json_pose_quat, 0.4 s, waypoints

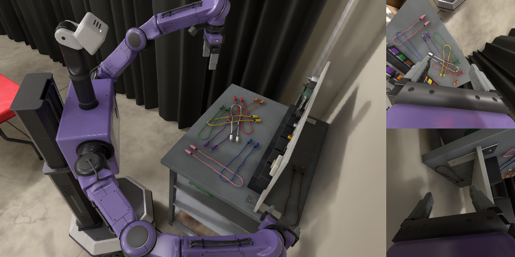R 673 -485 917, 68 48 -55, -57 82 2, 88. L 537 124 1171, 0 0 -100, 0 100 0, 94. Base. Camera 246 -729 1674, 20 67 -72, 98 -20 8
{"right": {"position": [0.673, -0.485, 0.917], "rotation": [0.448, -0.258, 0.843, 0.149], "gripper": 0.088}, "left": {"position": [0.537, 0.124, 1.171], "rotation": [0.001, 0.000, 1.000, 0.000], "gripper": 0.094}, "base": [0.000, 0.000, 0.000]}

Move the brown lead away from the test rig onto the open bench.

{"right": {"position": [0.748, -0.443, 0.862], "rotation": [0.495, -0.230, 0.826, 0.140], "gripper": 0.089}}
